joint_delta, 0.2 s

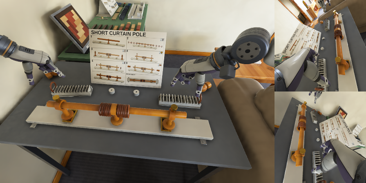R joints 112 55 -107 114 104 -49 -3, 499 -136 206, 0 0 -100, 51 86 0, 57, tips 15 0 126, 20 97 127, 5 47 96, -10 40 66, -22 39 60. L joints 81 79 -70 93 116 -75 -48, 501 402 207, 0 0 -100, -49 87 0, 70, tips 15 12 123, 15 -101 125, 6 -43 74, -10 -40 66, -21 -39 60. Torso joints 627. Base. Camera 130 8 559, 69 7 -72, 10 -100 0

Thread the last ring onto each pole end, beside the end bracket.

R500500500500500500500513t500488497i496509497m501497479r500500499l500500500 Lt500500500i500496498m500500500r500500500l500500500 B500500500
